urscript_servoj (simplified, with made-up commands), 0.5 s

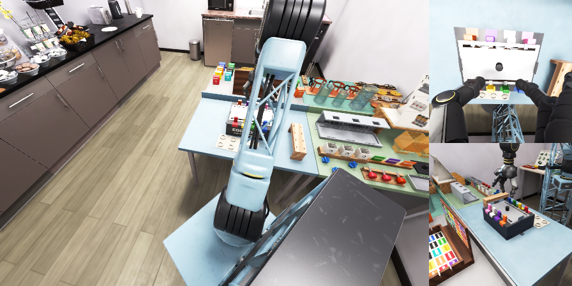R joints 59 32 7 88 -7 60 94, 478 -589 1012, -3 -3 -100, -80 -60 4, 64, tips 0 -45 175, 30 125 156, 0 43 178, -30 118 162. Torso joints 438. Camera -2 153 1585, 49 -41 -77, -65 -76 0
servoj([1.0225, 0.5542, 0.1226, 1.5414, -0.1232, 1.0446, 1.6459])
rq_move(148)
set_thumb([0.000, -0.045, 0.175])
set_index([0.030, 0.125, 0.156])
set_middle([0.000, 0.043, 0.178])
set_ring([-0.030, 0.118, 0.162])
set_torso([0.438])

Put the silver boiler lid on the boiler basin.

servoj([1.0255, 0.5343, 0.1256, 1.5105, -0.1178, 1.0999, 1.6390])
rq_move(146)
set_thumb([0.000, -0.044, 0.175])
set_index([0.030, 0.124, 0.156])
set_ring([-0.030, 0.121, 0.160])
